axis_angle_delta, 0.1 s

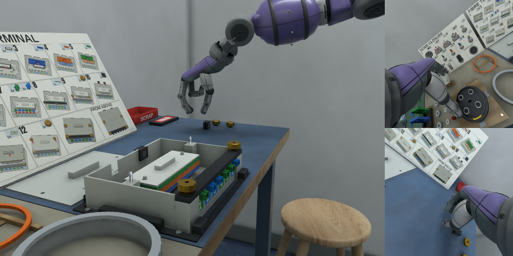R 511 -381 73, 0 0 -100, 100 6 0, 23, tips 15 28 124, 23 66 125, 7 66 125, -10 40 66. L 411 353 255, 0 0 -100, -100 0 0, 96, tips 15 12 123, 21 -106 124, 4 -106 125, -13 -107 122. Base. Camera 156 400 245, 41 -88 -25, -91 -42 -1

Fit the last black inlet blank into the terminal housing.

right position: 0.2 -5.3 -0.8; rotation: -0.02 -0.05 1.00 0.6; gripper: 2.3; thumb: 0.0 0.0 0.0; index: 0.0 0.0 0.0; middle: 0.0 0.0 0.0; ring: 0.0 0.0 0.0
left position: 0.0 0.0 0.0; rotation: 0.63 0.78 -0.09 0.1
base: 0.0 0.0 0.0
